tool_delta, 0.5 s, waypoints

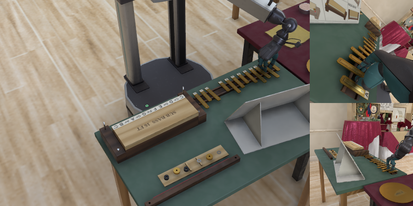R 463 1313 1505, -1 100 0, -88 -1 -48, 20, tips 15 30 122, 23 65 123, 7 65 123, -8 32 78, -18 32 70. Base. Camera 1334, -5 71 70, 100 7 0

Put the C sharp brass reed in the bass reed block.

R500500500500500500480t500502500i500498499m500497500r500500499l500500501 B500500500
